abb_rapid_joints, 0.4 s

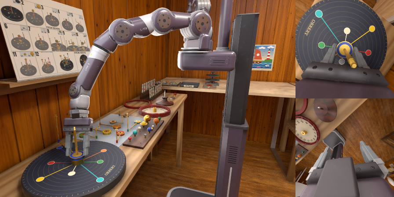R joints 66 16 29 120 0 15 -37, 177 -446 297, 0 0 -100, -47 -88 0, 94. L joints 37 88 5 58 -48 32 -63, 410 560 73, -15 38 -91, 92 38 0, 50. Torso joints 929. Base. Camera -37 1040 426, 33 -91 -24, -94 -34 0
T_ROB_R: MoveAbsJ [65.7,15.8,28.8,120.5,0.0,14.9,-37.5], vmax, fine, tool0;
T_ROB_R: g_MoveTo 94.0;
T_ROB_L: MoveAbsJ [36.8,87.8,4.7,58.0,-47.8,32.1,-62.5], vmax, fine, tool0;
T_ROB_L: g_MoveTo 49.9;
Set_torso [928.9];
Set_base [0.0,0.0,0.0];

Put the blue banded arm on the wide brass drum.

T_ROB_R: MoveAbsJ [65.7,15.7,28.8,120.5,0.0,15.0,-37.5], vmax, fine, tool0;
T_ROB_L: MoveAbsJ [36.7,88.0,4.8,57.9,-47.9,32.1,-62.3], vmax, fine, tool0;
T_ROB_L: g_MoveTo 61.9;
Set_base [-0.1,0.0,0.0];
